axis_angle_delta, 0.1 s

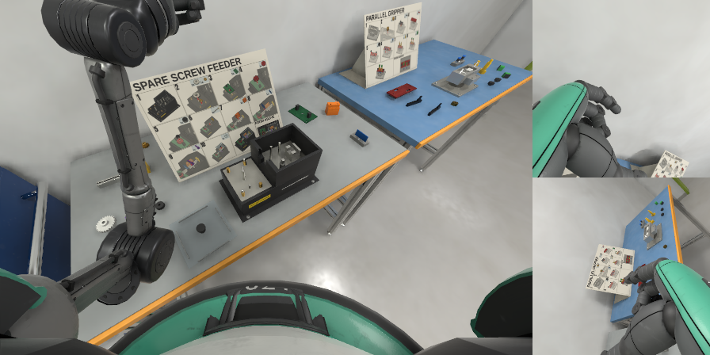R 326 -470 1362, 87 50 -5, 48 -86 -19, 72, tips 15 -12 123, 16 105 124, 6 43 75, -10 40 68, -22 39 59. L 520 78 1357, 62 -79 -4, -79 -62 -4, 52, tips 15 0 124, 16 -92 125, 6 -44 75, -10 -40 66, -21 -39 60. Base. Head 0 52. Camera 85 0 1415, 60 0 -80, 0 -100 0

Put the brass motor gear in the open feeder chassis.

right position: 1.9 0.8 -1.9; rotation: -0.67 0.57 0.47 9.6; gripper: 7.1; thumb: 0.0 0.0 0.0; index: 0.0 0.0 0.0; middle: 0.0 0.0 0.1; ring: 0.0 0.0 -0.1; little: 0.0 0.0 0.0
left position: 0.2 1.3 0.3; rotation: 0.85 0.48 0.21 9.4; gripper: 3.6; thumb: 0.0 -1.2 -1.3; index: 0.0 1.4 -1.7; middle: 0.0 0.1 0.0; ring: 0.0 0.0 0.0; little: 0.0 0.0 0.0
base: 0.0 0.0 0.0
